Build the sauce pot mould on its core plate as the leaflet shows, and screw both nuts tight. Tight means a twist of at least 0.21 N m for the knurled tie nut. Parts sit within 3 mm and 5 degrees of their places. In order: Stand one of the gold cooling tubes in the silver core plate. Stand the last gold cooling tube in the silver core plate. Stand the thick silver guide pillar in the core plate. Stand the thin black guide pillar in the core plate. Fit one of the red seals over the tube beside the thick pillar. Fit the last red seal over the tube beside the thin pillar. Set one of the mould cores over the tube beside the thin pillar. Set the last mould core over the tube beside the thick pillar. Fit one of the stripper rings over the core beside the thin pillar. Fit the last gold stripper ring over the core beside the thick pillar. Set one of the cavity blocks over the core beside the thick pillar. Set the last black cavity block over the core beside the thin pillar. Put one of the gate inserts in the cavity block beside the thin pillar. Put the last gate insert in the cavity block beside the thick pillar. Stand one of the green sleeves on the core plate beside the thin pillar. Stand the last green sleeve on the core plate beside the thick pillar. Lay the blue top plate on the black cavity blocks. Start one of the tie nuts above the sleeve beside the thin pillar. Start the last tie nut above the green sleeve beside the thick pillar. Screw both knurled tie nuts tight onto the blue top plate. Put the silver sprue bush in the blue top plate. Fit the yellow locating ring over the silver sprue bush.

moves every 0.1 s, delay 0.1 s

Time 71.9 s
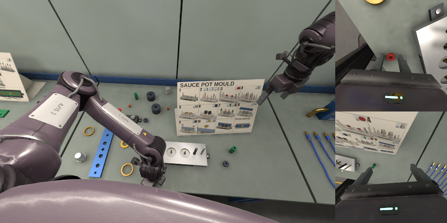C554 R607616347500600500596500529110e604526274 L485681279500600500556500583033e432573316

hold
L499495500
L500487501
L503479505
L508473510500501500500
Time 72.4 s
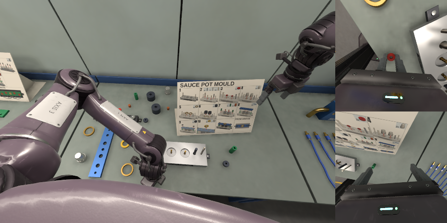C554 R607616347500600500596500529110e604526274 L486677280500600500556500583023e432572316

L511469516
L514467522500501500500
L516468527e503474504
L517472531500502500500e505475503
L518480534
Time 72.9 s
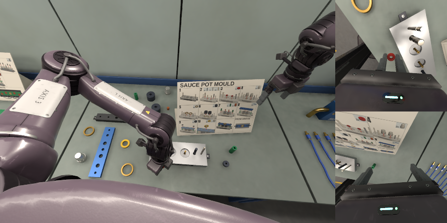C554 R607616347500600500596500529110e604526274 L493660292500600500557500582023e433560319

L519490537500501500500
L518501534500501500500
L514513525500501500500
L508518514
L502516505
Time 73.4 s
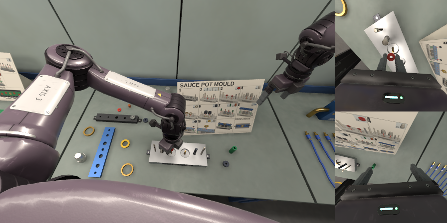C554 R607616347500600500596500529110e604526273 L502660309500600499559501581023e437556320

L499512500
L498508499
L499505499
L499503499
hold
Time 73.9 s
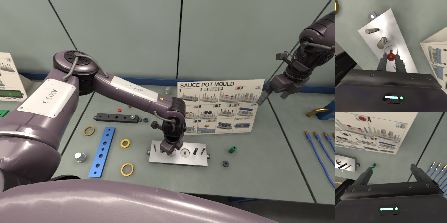C554 R607616347500600500596500529110e604526273 L503665310500600500559500581023e439560320

hold
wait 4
L498499499
hold
hold
hold
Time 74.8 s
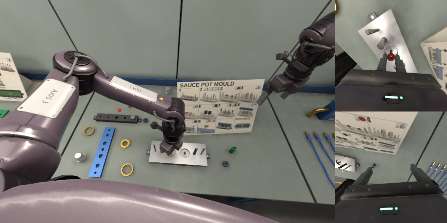C554 R607616347500600500596500529110e604526273 L503665310500600500559500581023e439560319

L499500499
L499501499
L499502499
L499504500
L499504500
L499504499
L499504499
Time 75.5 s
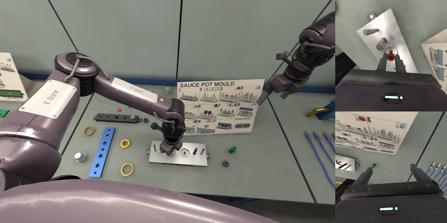C554 R607616347500600500596500529110e604526273 L503667310500600500559500581023e439561319

L499504499
L499504499e504501500
L499505499e504501500
L499505499e502502500
L499504499
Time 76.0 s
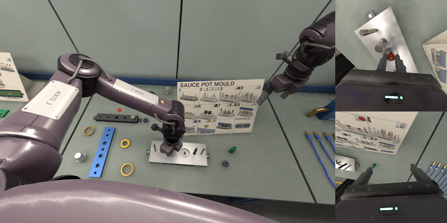C554 R607616347500600500596500529110e604526273 L503670310500600500559500581023e440562319

L499504499
L499504499
L499504499
L499504499
L498504499
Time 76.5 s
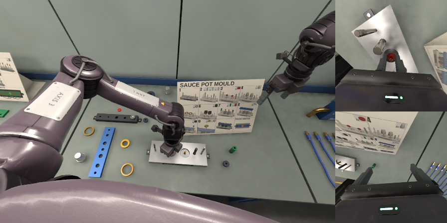C554 R607616347500600500596500529110e604526273 L503672310500600500559500581023e441563319

L498504499
L499504500
L499499499
hold
L499500500
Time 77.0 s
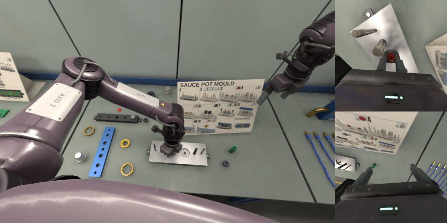C554 R607616347500600500596500529110e604526274 L503673310500600500559500581023e441564319

hold
hold
hold
L499500500500501500523
hold
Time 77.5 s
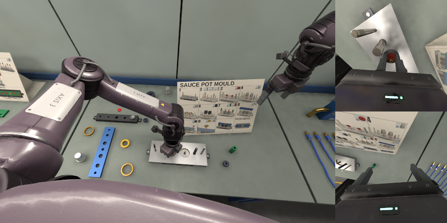C554 R607616347500600500596500529110e604526273 L503673310500600500559500581023e441564319

hold
hold
L499500500
hold
L499497499
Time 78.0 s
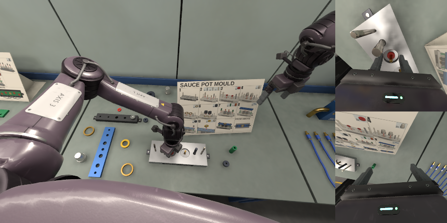C554 R607616347500600500596500529110e604526273 L503673310500600500560500580046e441564319

L499488499
L497477497
L494468493
L487462490500499500500
L475460490
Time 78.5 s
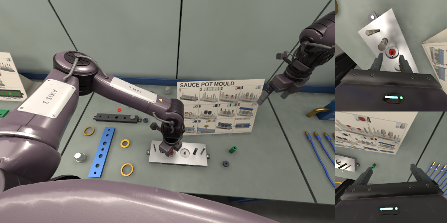C554 R607616347500600500596500529110e604526273 L502664309500600500560500580046e438559319

Re496502505 L464464493500499500500e462475494
L455472498e455478489
L449481502
L446489506500499500500
L446495508
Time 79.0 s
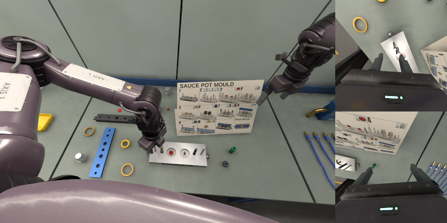C554 R607617347500600500596500529110e604526274 L482648307500600500559499581046e414549314

L446499509
L447502509499499501500
L447504509
L447506510500499500500
L448507510
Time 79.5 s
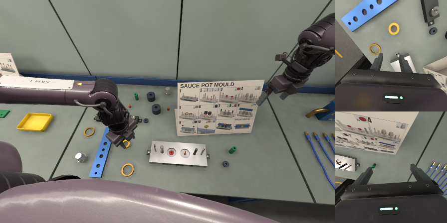C554 R607617347500600500596500529110e604526274 L452648312500600500557500582046e387549293

L447508509
L447509508500499501500
L450509507e486509468
L456507505
L463505503
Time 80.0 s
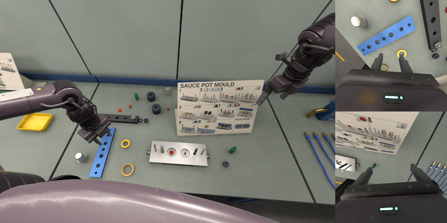C554 R608616347500600500596500529110e605526274 L423652317501600500556500583046e374553270

L473502503501499500500
L484501501
L493500499
L499499499500500501500
L501499499
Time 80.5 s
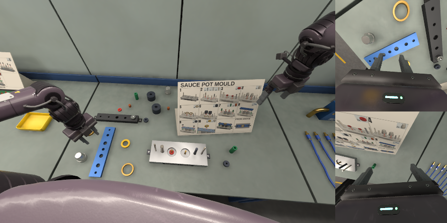C554 R608616347500600500596500529110e605526274 L410653318501600500555500583046e372554262

hold
hold
hold
L502499498
hold
hold
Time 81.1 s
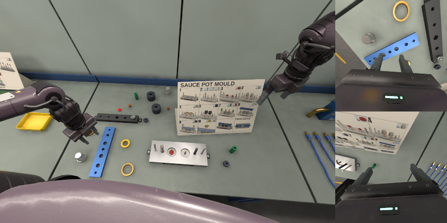C554 R607616347500600500596500529110e605526274 L410653318500600500555500583046e372554262

hold
B504502495
B512508483
B523514468
B532519456
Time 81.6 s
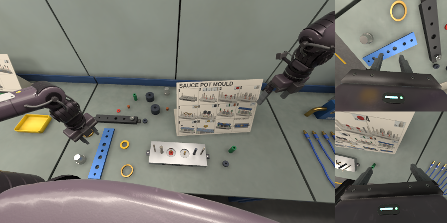C554 R607615348500600500596500529110e604526276 L410653319500600500555500583046e372554264

B539522449
B542524445
B541523445
B537521450
B530517459
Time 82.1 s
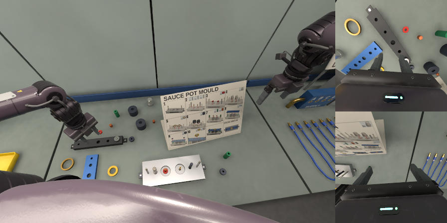C554 R608616347500600499596500529110e605526273 L410654318500600499555500583046e373553261

B520512471
B510505486
hold
hold
hold
